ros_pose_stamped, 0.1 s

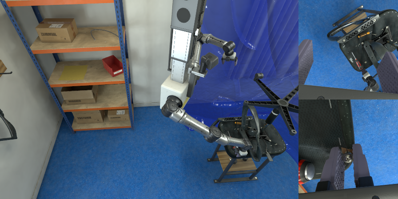R 638 -29 97, 0 0 -100, 61 -79 0, 16. L 282 451 640, 25 22 -94, 97 -9 24, 94. Base. Camera 385 -1086 1585, -37 60 -72, 86 51 -1
right_pose: {position: {x: 0.6376, y: -0.0289, z: 0.0969}, orientation: {x: 0.946, y: 0.323, z: -0.002, w: 0.000}}
right_gripper: {position: 0.0162}
left_pose: {position: {x: 0.2824, y: 0.4511, z: 0.6395}, orientation: {x: 0.719, y: 0.674, z: 0.170, w: 0.004}}
left_gripper: {position: 0.0940}
base: {forward: 0.0000, left: 0.0000, turn_left: 0.000}

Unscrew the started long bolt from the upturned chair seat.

right_pose: {position: {x: 0.6376, y: -0.0285, z: 0.0969}, orientation: {x: 0.842, y: 0.539, z: 0.000, w: 0.000}}
right_gripper: {position: 0.0116}
left_pose: {position: {x: 0.2823, y: 0.4512, z: 0.6396}, orientation: {x: 0.719, y: 0.674, z: 0.170, w: 0.004}}
base: {forward: 0.0001, left: 0.0001, turn_left: 0.000}
